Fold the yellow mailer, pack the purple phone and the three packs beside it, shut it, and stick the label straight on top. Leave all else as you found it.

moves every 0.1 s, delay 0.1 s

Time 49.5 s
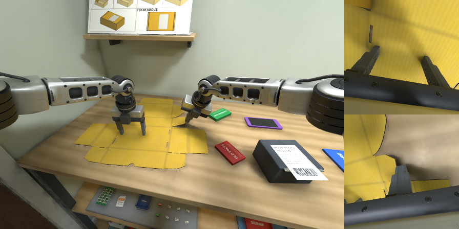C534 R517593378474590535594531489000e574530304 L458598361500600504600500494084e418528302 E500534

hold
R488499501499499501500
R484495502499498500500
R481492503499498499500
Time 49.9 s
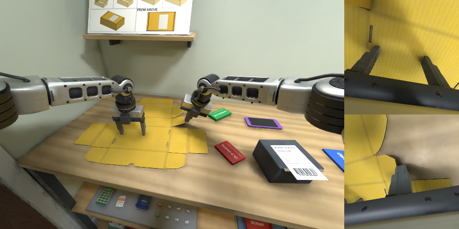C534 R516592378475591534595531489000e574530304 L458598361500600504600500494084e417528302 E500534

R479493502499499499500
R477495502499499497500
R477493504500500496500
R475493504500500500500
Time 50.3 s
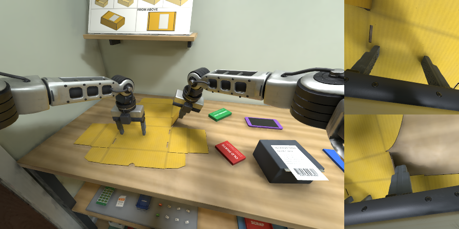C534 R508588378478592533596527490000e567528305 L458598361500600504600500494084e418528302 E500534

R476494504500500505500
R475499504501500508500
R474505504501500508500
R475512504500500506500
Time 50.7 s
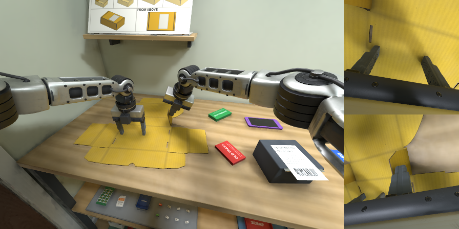C534 R498586380471590534594534490000e559528306 L458598361500600504600500494084e418528302 E500534

R477517504500500505500
R482519503500500504500
R488519503500500503500
R493515502
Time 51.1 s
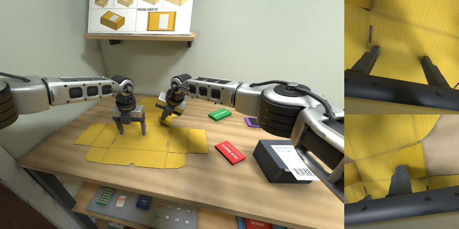C534 R489592380465587534591540490000e553534306 L458598361500600504600500494084e418528302 E500534

R496512502
R498508502
R501502501500500499500
R510490498500500494500
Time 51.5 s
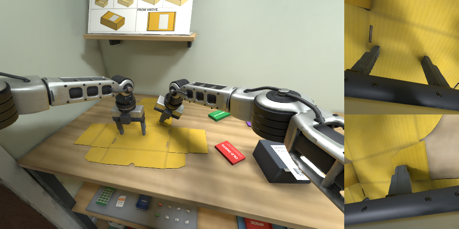C534 R487595381465587534591541490000e551537306 L458598361500600504600500494084e418528302 E500534

R520479494499500489500
R523478486499500489500
R517486477498500492500
R506493473498500493500e513477497
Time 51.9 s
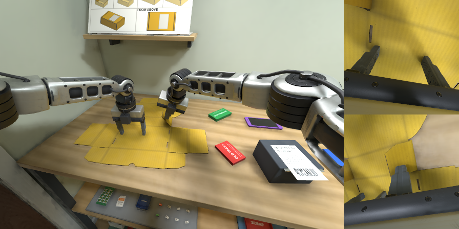C534 R495587376477591534595528490000e556529306 L458598361500600504600500494084e418528302 E500534

R495497473499500493500
R492500483
hold
hold
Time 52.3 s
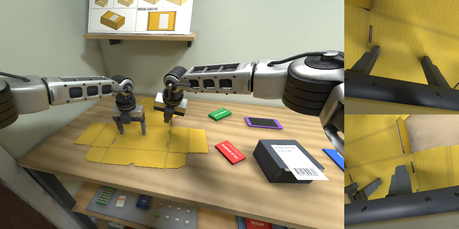C534 R494585366483593534597521490000e559521305 L459598361500600504600500494084e418528302 E500534

hold
hold
R500502501
hold
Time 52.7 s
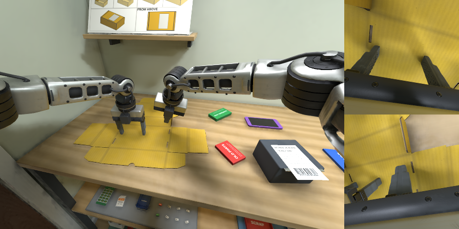C534 R494585366483593533597521490000e559521305 L458598361500600504600500494084e418528302 E500534

R501502494497499499500
R502501478493499498500
R503501462490499498500 L500516499499500500500
R503501452488498497500 L501517499497500500500
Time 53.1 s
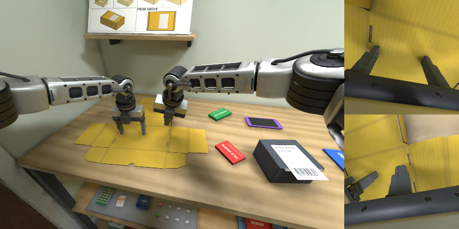C534 R495585359484595527598519490000e560520305 L458598361500600504600500494084e418528302 E500534

R498502450487498496500 L501517499494500501500
R489503451488498495500 L501516500492500501500
R480505453489499494500 L501516500491500501500
R473506457491499493500e470493500 L501516500490500501500
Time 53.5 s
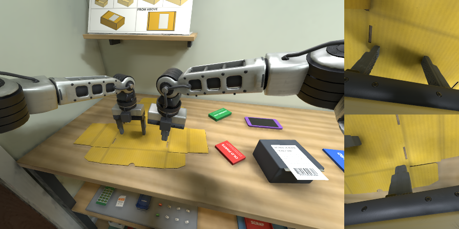C534 R492586338490599510599511490000e563517304 L458598362500600496600500494084e421529303 E500534

R467507463493499493500e461497500 L501516500490500501500
R463509469495500494500e458503499 L501516500491500501500
R459511476496500496500e455508497 L501516499493500501500
R455512486
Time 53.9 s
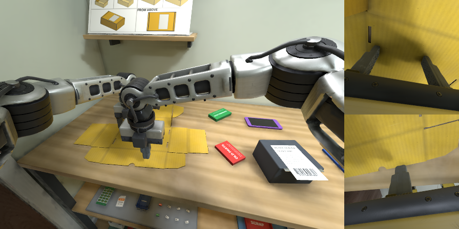C534 R477589322499600502599501489000e548516304 L458598362499599483600500494084e430533306 E500534

R457513493
R465511497499500500500
R474508499
R482506500
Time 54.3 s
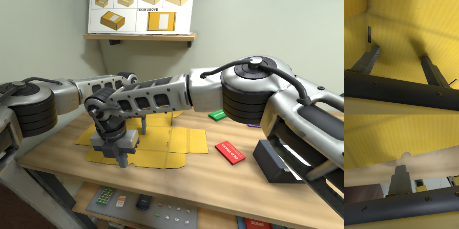C534 R461593318501600500599499490000e530522301 L458598361499598482600500494084e432533306 E500534

R489505501
R495503502
hold
hold
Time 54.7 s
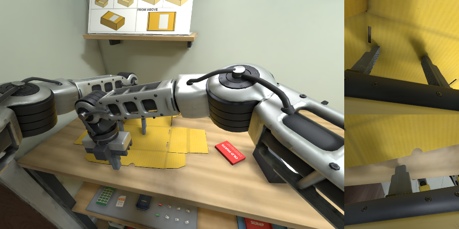C534 R457594318500600500599500490000e524524299 L458598362499598482600500494084e432533306 E500534

R501507503
R501512504
R500514503
R500513502500499500500
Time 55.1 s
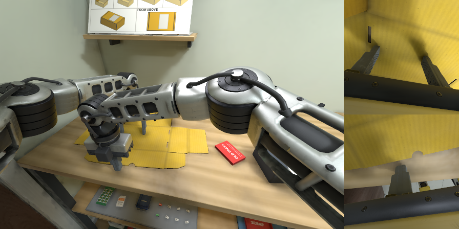C534 R457597318500600500599500490000e524525299 L458598361499598482600500494084e432533306 E500534

R500508505
R501504510 L501516499
R501504515 L501516498
R502504517 L501516496
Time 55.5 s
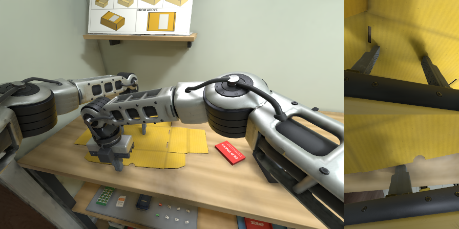C534 R457599320500600500600500491000e524527299 L458598362499598482600500494084e432533306 E500534

R502504517 L501516495
R502504519503501500500 L501516494
R503504518509501500500 L500516493
R503503518517501499500
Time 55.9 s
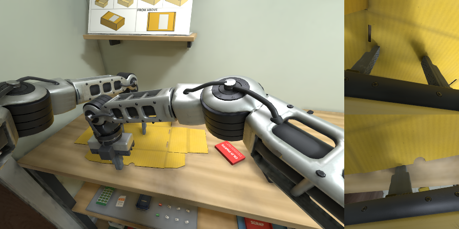C534 R457599321500600498600500492000e523529299 L458598362499599485600500494084e430533306 E500534

R503503518521502499500
R503502518522502498500e501488498
R503502516522501498500e500495499
R503501516522501498500e499498499
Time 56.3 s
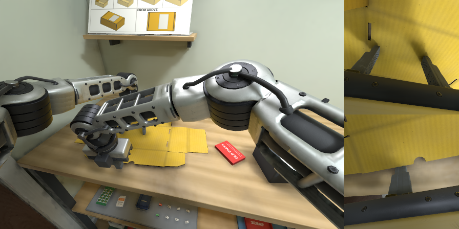C534 R457598322502597523600500491000e523523299 L459598362499599485600500494084e430532306 E500534

R503499515519501499500e498498499
R504496515515501499500e500499500
R507491515509501499500e504498502
R511487515505501499500e511495504
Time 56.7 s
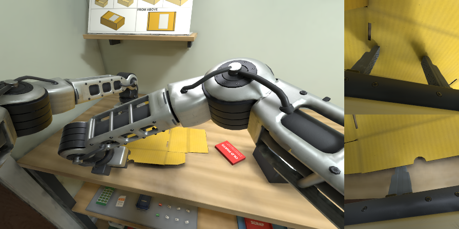C534 R457597323503590542600501491000e523522298 L459598361499599485600500494084e430532306 E500534

R517484516
R523483516502501500500
R530484520503501504500 L499516494
R536486524505501508500 L499516495
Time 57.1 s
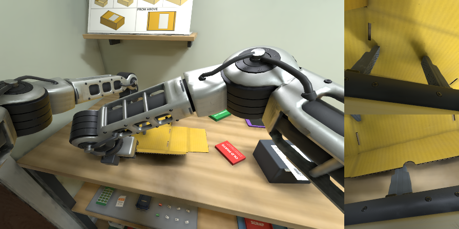C534 R464590327502589545600502491000e529519300 L459598361499599484600500494084e430532305 E500534

R538488527507501511500 L499516496
R536491529509502510500 L498516497
R526496529510502509500 L498516498
R516501529511502509500 L498516499
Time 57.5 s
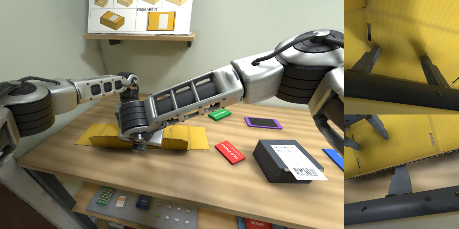C534 R479586337490583555598517491000e549514303 L459598361499599483600500494084e431533306 E500534

R509507528511503509500
R505512525511503508500
R503513520508503505500
R502512514505502503500
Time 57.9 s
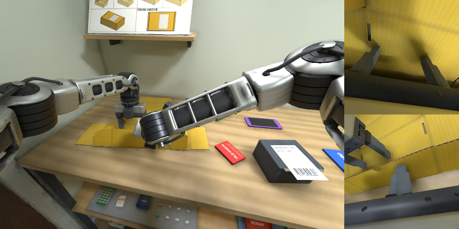C534 R482588347482572567595531492000e556517304 L459598361499598482600500494084e432533306 E500534

hold
R502503502
R502495489494500496500
R504488475488498493500
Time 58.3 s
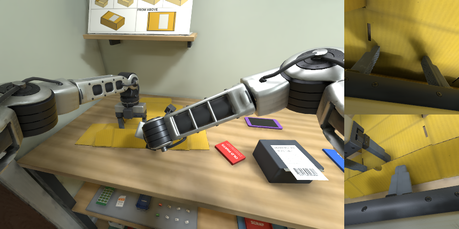C534 R482589348482570569594532492000e556520305 L459598361499598482600500494084e432533306 E500534

R509491465485497491500
R517501462484497491500 L498516500
R529509466484497493500
R539513474486498495500
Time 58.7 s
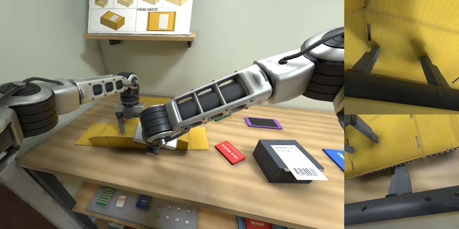C534 R487587332489585552598519491000e559513303 L459598361499598482600500494084e432533306 E500534

R539514485489498497500
R533512493493499499500
R525509498495500499500e522501495
R516507500497500500500e514500496
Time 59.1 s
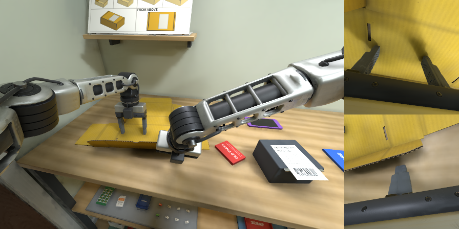C534 R501591326490591541598515491000e573513301 L459598361499598482600500494084e432533306 E500534

R507504501
hold
R500501502
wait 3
R505503519501498501500
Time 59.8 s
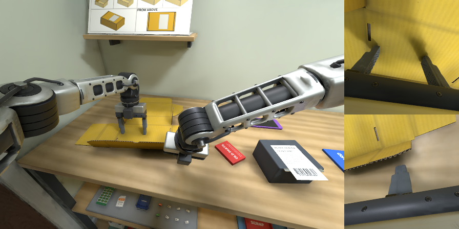C534 R506593326490592539598515490000e577513300 L459598361499598482600500494084e432533306 E500534

R510504535503496502500
R509502534502497502500
R504497525
R498494523
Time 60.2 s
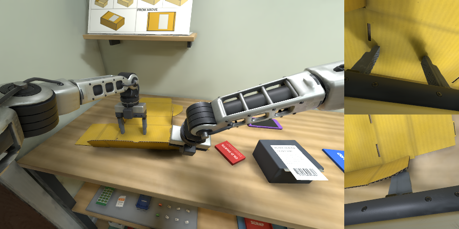C534 R509593336487590541598517494000e581516299 L459598361499598482600500494084e432533306 E500534

R495493525
R488494524500501502500
R482494522500501504500
R477494515501500506500
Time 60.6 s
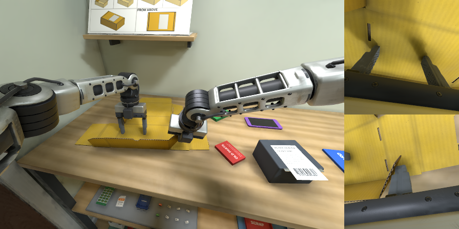C534 R507590345486590541598518494000e578516300 L459598361499598482600500494084e432533306 E500534

R475494508501500508500
R475498504500500509500e491502503
R475501501500500509500e492503503
R477504497501500508500
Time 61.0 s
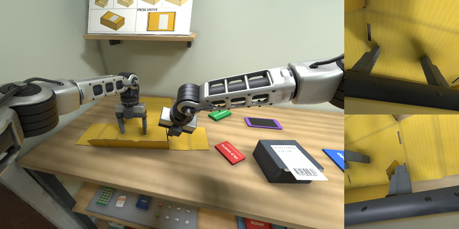C534 R497587349476588542596529494000e574518302 L459598361499598482600500494084e432533306 E500534

R478506493501500507500
R481509489500500507500
R484509487500499507500
R489508489500499506500
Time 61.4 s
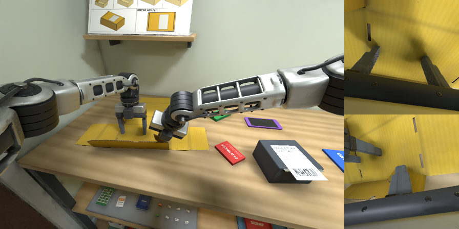C534 R488589346467584543592539494000e571520303 L459598361499598482600500494084e433533306 E500534

R493506493500500504500
R497505497
R501501501
R513490511499500494500
